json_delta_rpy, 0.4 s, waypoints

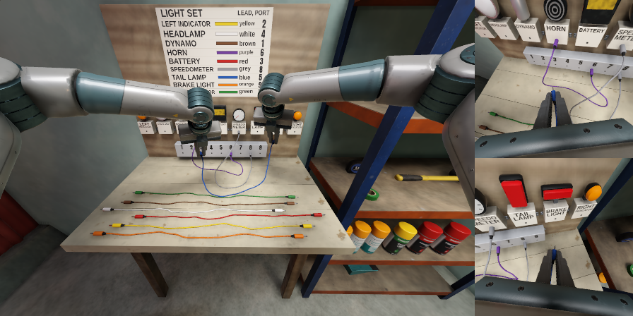R 756 -157 172, 53 -22 -82, -37 -93 1, 10. L 704 142 142, 54 19 -82, 32 -95 0, 10. Base. Camera 146 0 449, 86 -1 -51, -1 -100 0

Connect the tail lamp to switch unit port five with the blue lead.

{"right": {"position": {"x": 39.6, "y": 50.6, "z": 8.9}, "rotation": {"roll": 0.2, "pitch": -0.3, "yaw": 18.9}, "grip": 0.00}, "left": {"position": {"x": 21.8, "y": -58.3, "z": -31.1}, "rotation": {"roll": -0.1, "pitch": -0.2, "yaw": -18.4}, "grip": 0.00}}
